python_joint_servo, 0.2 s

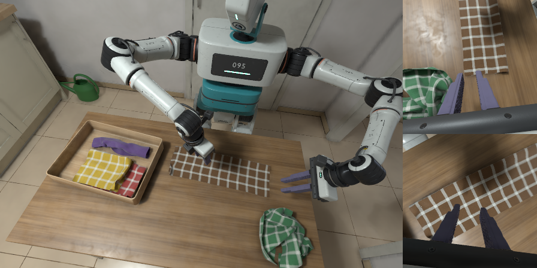R joints 113 30 -117 99 -57 67 -85, 422 -84 98, -16 21 -97, 63 77 6, 42. L joints 108 48 -115 80 -49 77 -68, 500 223 122, -13 -43 -89, -99 4 12, 26. Torso joints 305. Base. Camera 829 -77 800, -59 -3 -80, -14 99 6
right.servo_j([1.978, 0.528, -2.046, 1.734, -0.994, 1.174, -1.482])
right.gripper.move(0.042)
left.servo_j([1.888, 0.836, -1.999, 1.392, -0.855, 1.352, -1.180])
left.gripper.move(0.026)
torso.move(0.305)
base.move(0.000, 0.000, 0.000)

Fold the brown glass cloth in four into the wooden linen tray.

right.servo_j([1.988, 0.445, -2.045, 1.726, -1.017, 1.173, -1.530])
left.servo_j([1.895, 0.883, -1.985, 1.425, -0.848, 1.333, -1.196])
left.gripper.move(0.027)
torso.move(0.306)
